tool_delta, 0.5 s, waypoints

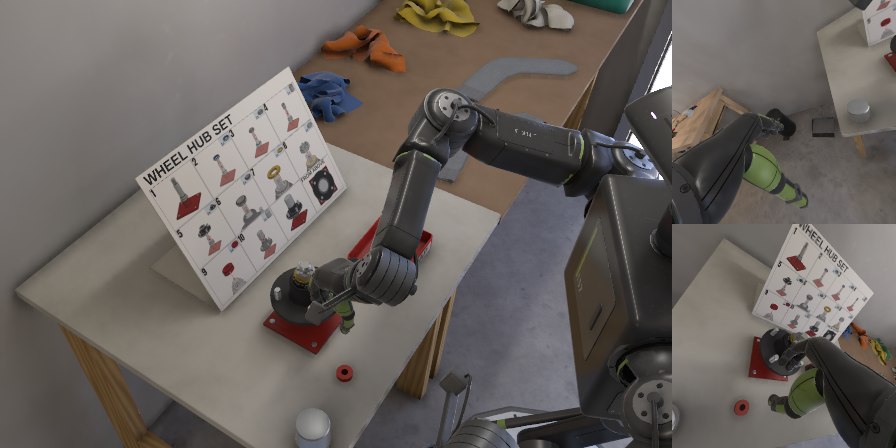R -1 856 616, 1 100 1, -56 0 83, 46, tips 15 16 125, 24 77 125, 6 77 126, -10 40 65, -21 39 60. L 30 765 272, 0 100 0, 99 0 -15, 96, tips 15 12 123, 21 -106 124, 4 -106 125, -13 -107 122, -28 -104 102. Base. Camera 989, 0 72 69, 100 0 0

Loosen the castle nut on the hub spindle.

R491594436500500570501t500500500i500500500m500500500r500500500l500500500 L500500500 B500500500
